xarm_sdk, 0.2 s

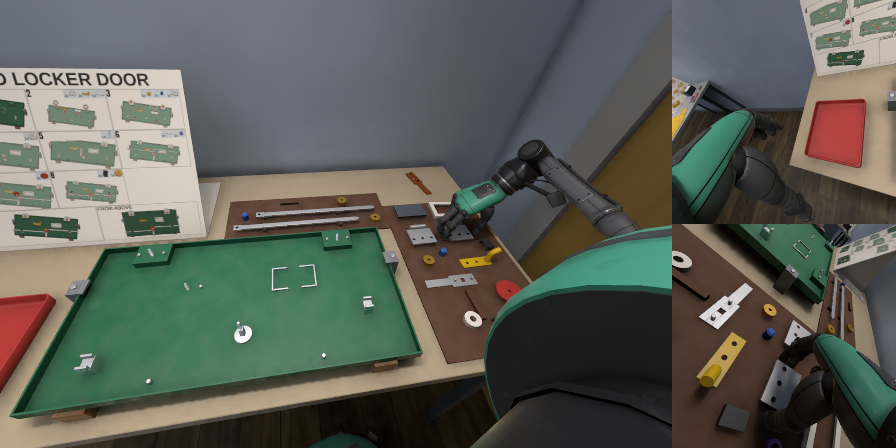R 361 -567 19, -1 0 -100, 35 94 0, 69, tips 15 5 125, 24 89 126, 6 89 125, -10 40 66, -21 39 59. L 399 399 260, 1 -1 -100, -94 -34 -1, 96, tips 15 12 123, 21 -106 124, 4 -106 125, -13 -107 122, -28 -104 102. Base. Head -30 40. Camera 118 -42 498, 60 -38 -70, -49 -87 5
right.set_servo_cartesian([360.6, -567.2, 19.3, -179.9, -0.4, 159.7])
right.set_gripper_position(607)
right.move_thumb(15.0, 5.2, 124.8)
right.move_index(23.8, 88.9, 125.6)
right.move_middle(6.1, 88.6, 125.3)
right.move_ring(-10.0, 40.2, 66.3)
right.move_little(-21.0, 39.2, 59.5)
left.set_servo_cartesian([398.8, 398.8, 260.0, -179.7, -0.5, -69.9])
left.set_gripper_position(850)
left.move_thumb(15.1, 12.0, 123.1)
left.move_index(21.1, -105.7, 124.2)
left.move_middle(4.0, -106.2, 125.3)
left.move_ring(-12.5, -106.9, 121.5)
left.move_little(-28.1, -104.4, 102.2)
base.move(0.0, 0.0, 0.0)
head.move(-29.7, 39.6)

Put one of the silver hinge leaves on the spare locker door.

right.set_servo_cartesian([360.7, -567.2, 18.1, -179.9, -0.4, 159.8])
right.set_gripper_position(611)
right.move_thumb(15.0, 4.9, 124.8)
right.move_index(23.8, 89.1, 125.6)
right.move_middle(6.8, 88.8, 125.3)
right.move_ring(-10.9, 40.3, 65.9)
right.move_little(-21.5, 39.1, 59.1)
left.set_servo_cartesian([398.8, 398.8, 259.9, -179.7, -0.5, -69.9])
base.move(0.2, 0.1, 0.0)
head.move(-29.6, 39.6)
